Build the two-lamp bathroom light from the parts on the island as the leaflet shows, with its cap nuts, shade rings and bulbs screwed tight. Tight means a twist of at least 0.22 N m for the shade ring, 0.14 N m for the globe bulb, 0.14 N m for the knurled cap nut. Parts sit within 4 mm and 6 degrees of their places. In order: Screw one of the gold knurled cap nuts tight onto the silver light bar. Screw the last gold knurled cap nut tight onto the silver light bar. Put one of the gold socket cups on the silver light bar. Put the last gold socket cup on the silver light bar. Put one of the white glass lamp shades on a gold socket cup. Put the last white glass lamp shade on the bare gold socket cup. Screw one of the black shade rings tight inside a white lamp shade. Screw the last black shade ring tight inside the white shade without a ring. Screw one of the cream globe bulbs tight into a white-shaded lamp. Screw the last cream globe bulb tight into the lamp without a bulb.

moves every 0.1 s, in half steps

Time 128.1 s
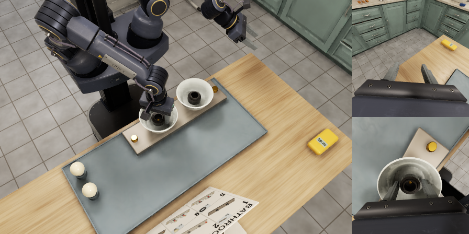C559 R484732386500600500402500519060e420630403 L580705460580559488485500401060e538648542

R497500501500384500500
R497498501500386500500
R499498502500386500500
R499498502500392500500
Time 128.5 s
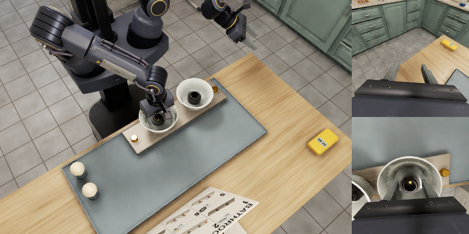C559 R484732386500600500420500440060e417634397 L580705460580559488485500401060e538648542

R497500501500430500500
hold
hold
R497498501500500500485
hold
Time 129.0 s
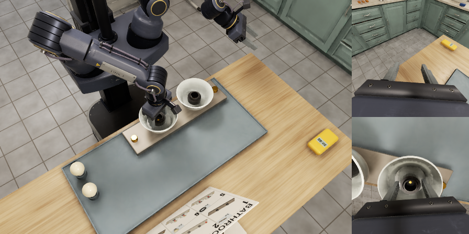C559 R484732386500600500442500419060e416635395 L580705460580559488485500401060e538648542

hold
hold
hold
hold
R497500501501500498493
R497500501501500498504
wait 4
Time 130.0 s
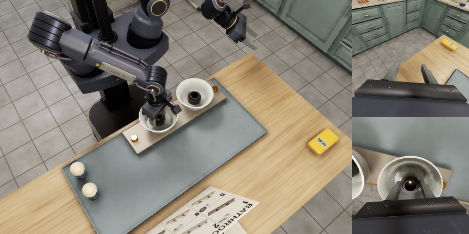C559 R484732386500600500442500419050e416635395 L580705460580559488485500401060e538648542

R497500501500546500500
R497500501500592500500
R497500501500616500500
R497500501500614500500e519484530
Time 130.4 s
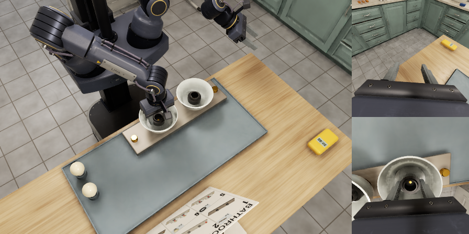C559 R484732386500600500409500458050e418633399 L580705460580559488485500401060e538648542

R497500501500616500500
R497500501500614500500
R496500500500614500500
R496500500500616500500
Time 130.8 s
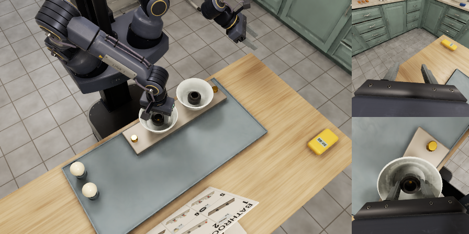C559 R484732386500600500408500540050e421630405 L580705460580559488485500401060e538648542

R496500500500614500500
R496500500500616500500
R496500500500614500500
R495500501500614500500
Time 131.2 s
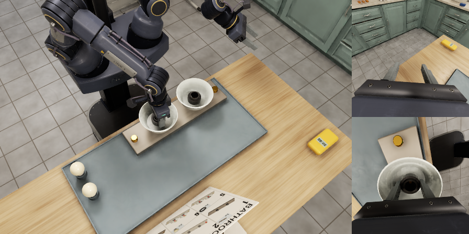C559 R484733386500600500468500595050e425628410 L580705460580559488485500401060e538648542

R495500501499614502500e526492534
R495500501499614502500
R495500501500614500500
R495500501500618500500
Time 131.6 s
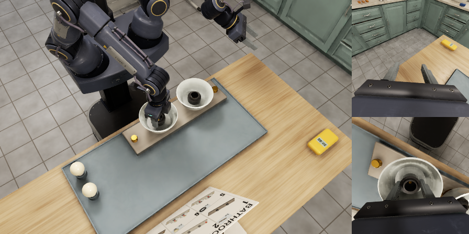C559 R484733386500600500539500592050e429626417 L580705460580559488485500401060e538648542

R493500503500614500500
R495500504500614500500
R495500504502616501500
R495500504502616501500e534504540
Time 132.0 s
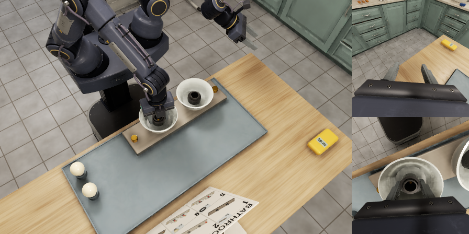C559 R484733386500600500594500533050e434626424 L580705460580559488485500401060e538648542

R495500504502614501500
R495500504500614500500
R498500503500616500500
R498500503502614501500
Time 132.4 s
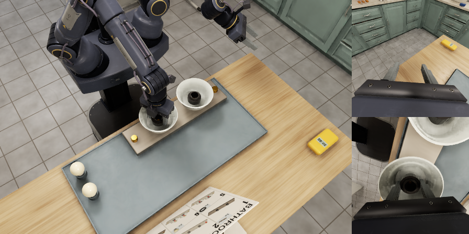C559 R484733386500600500582500443050e441627433 L580705460580559488485500401060e538648542

R498500503500614500500
R498500503500614500500
R498500503500614500500
R499500502500616500500
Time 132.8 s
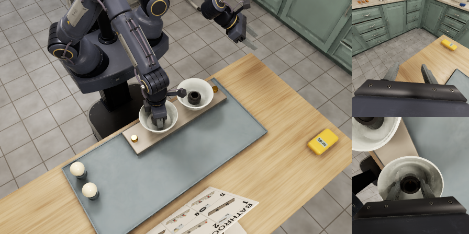C559 R484733386500600500523500403050e447630440 L580705460580559488485500401060e538648542

R499500502501614498500
R499500502500614500500
R497500501500614500500e536534536
R497500501500608500514e540540538
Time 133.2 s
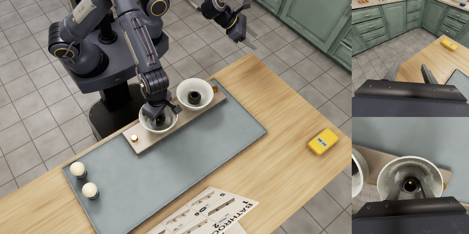C559 R484733386500600500444500417050e454636448 L580705460580559488485500401060e538648542

R497500501500570500510
hold
hold
hold
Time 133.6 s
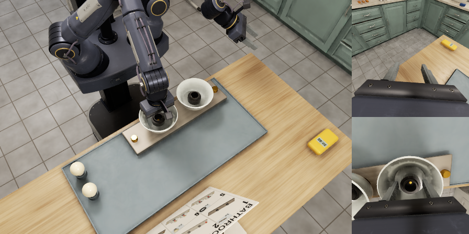C559 R484733386500600500415500447064e457639451 L580705460580559488485500401060e538648542

hold
R497500501500492500500
R497500501500454500500
R497498501500414500500
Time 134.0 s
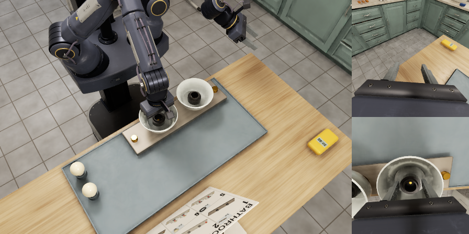C559 R484733386500600500423500436060e456638450 L580705460580559488485500401060e538648542

R498498499500390500500e473474472
R498498499501386498500
R497498501501386498500
R497496501500384500500
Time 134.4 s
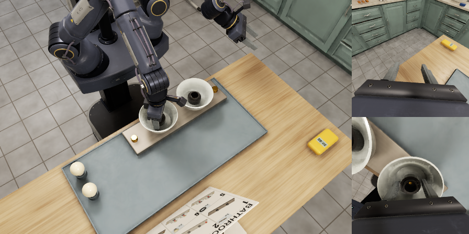C559 R484733386500600500493500400060e450632443 L580705460580559488485500401060e538648542

R497498501500384500500
R497498501500384500500
R497498501500386500500
R497498501500384500500e474488466
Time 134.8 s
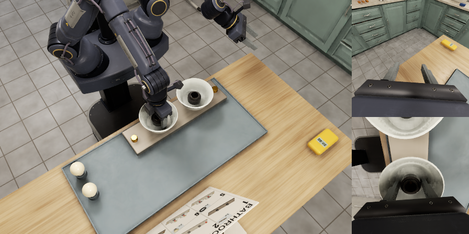C559 R484733386500600500569500428060e443628435 L580705460580559488485500401060e538648542

R497500501501384498500
R497500501501384498500
R497498501500384500500
R497498501500386500500
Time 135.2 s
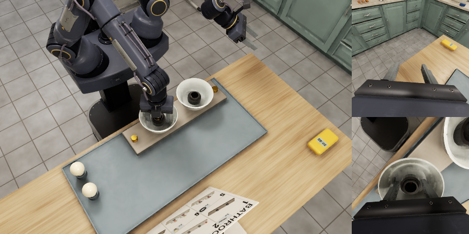C559 R484733386500600500600500504060e437626427 L580705460580559488485500401060e538648542

R497498501500386500500
R497500501500388500500
R497498501500388500500
R497498501500386500500
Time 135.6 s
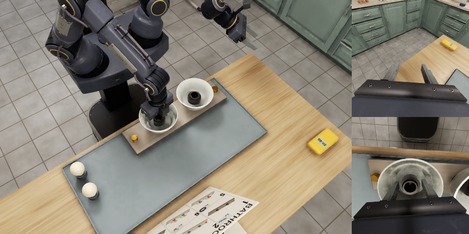C559 R484733386500600500564500577060e431626420 L580705460580559488485500401060e538648542

R497498501500386500500e482504472
R497500501500386500500
R497500501500384500500
R497498501500388500500
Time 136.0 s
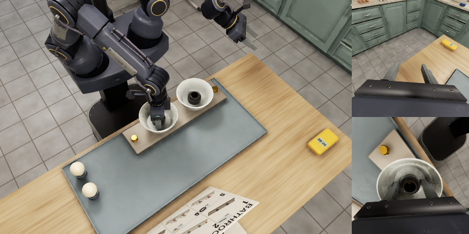C559 R484733386500600500486500599060e427627413 L580705460580559488485500401060e538648542

R497498501500386500500
R497498501500386500500
R497500501500384500500
R498500499500384500500
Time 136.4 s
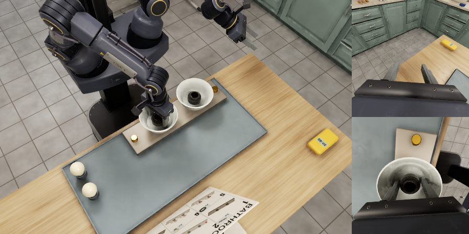C559 R484733386500600500418500557060e423629407 L580705460580559488485500401060e538648542

R497500501500386500500
R497498501500388500500
R497498501500384500500e487512476
R497500501501386498500
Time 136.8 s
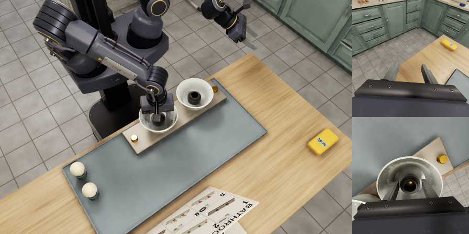C559 R484733386500600499403499478060e419632401 L580705460580559488485500401060e538648542

R497500501501384498500
R497500501500392500500
R497498501500432500500
hold
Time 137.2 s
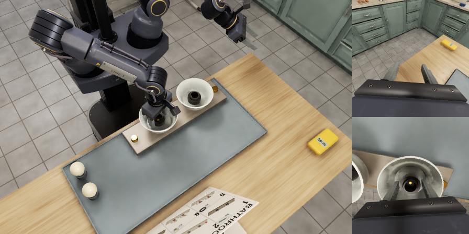C559 R484733386500600500438500422060e417635396 L580705460580559488485500401060e538648542

R497498501500496500500
R499498502500500500485
hold
hold
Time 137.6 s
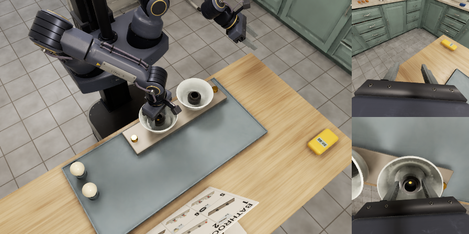C559 R484733386500600500442500419060e416635396 L580705460580559488485500401060e538648542

R497500501
hold
hold
R497500501500500500493
R497500501500500500504
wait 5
R497500501500542500500
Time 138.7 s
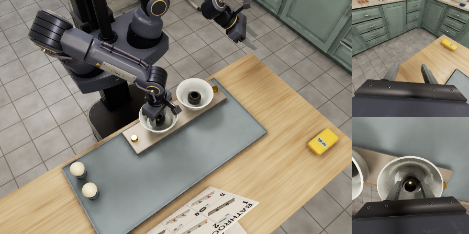C559 R484733386500600500440500420050e416635396 L580705460580559488485500401060e538648542

R497500501500586500500
R497502501500610500500
R497502501500612500500
R497502501500616500500
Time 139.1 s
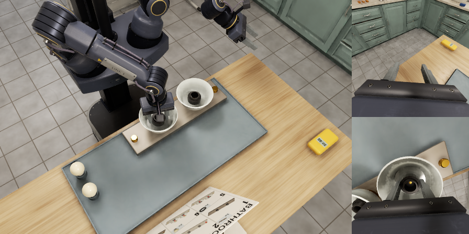C559 R484733386500600500401500486050e419632400 L580705460580559488485500401060e538648542

R497502501500614500500
R497502501500614500500e522486532
R496502500500616500500
R496502500500614500500
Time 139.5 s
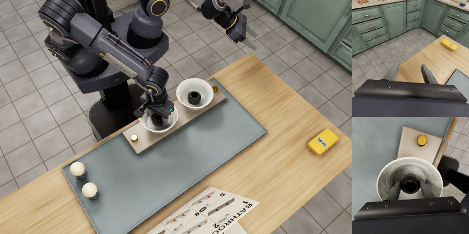C559 R484733386500600500423500564050e423629407 L580705460580559488485500401060e538648542

R496502500500614500500
R496502500500616500500
R495502501500616500500
R495502501500618500500
